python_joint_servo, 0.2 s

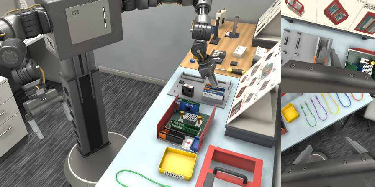R joints 98 66 -93 133 -74 -18 -37, 481 -358 233, 46 9 -88, 20 -98 0, 110. L joints 96 51 -119 106 -60 -30 -11, 562 419 116, 41 21 -89, 45 -89 0, 17. Torso joints 830. Base. Camera 1223 -523 857, -66 48 -58, 61 79 -3
right.servo_j([1.702, 1.160, -1.631, 2.313, -1.292, -0.315, -0.651])
right.gripper.move(0.110)
left.servo_j([1.674, 0.891, -2.083, 1.853, -1.048, -0.527, -0.200])
left.gripper.move(0.017)
torso.move(0.830)
base.move(0.000, 0.000, 0.000)

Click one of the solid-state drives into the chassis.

right.servo_j([1.702, 1.159, -1.631, 2.314, -1.294, -0.316, -0.649])
